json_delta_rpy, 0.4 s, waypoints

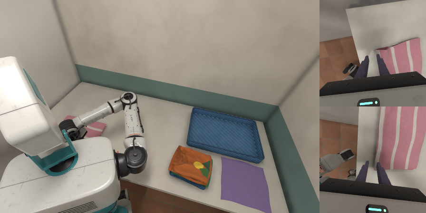R 322 21 51, 19 4 -98, 79 -59 13, 30. L 452 227 51, 16 -2 -99, 80 -59 14, 30. Base. Camera -267 -194 887, 67 -28 -69, -32 -94 7

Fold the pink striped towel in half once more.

{"right": {"position": {"x": 26.7, "y": -24.4, "z": 50.6}, "rotation": {"roll": 2.2, "pitch": 2.0, "yaw": -5.4}, "grip": 0.27}, "left": {"position": {"x": 12.8, "y": -17.7, "z": 51.1}, "rotation": {"roll": 1.8, "pitch": 1.9, "yaw": -5.5}, "grip": 0.26}, "base": {"forward": -0.1, "left": 0.0, "turn_left": 0.0}}
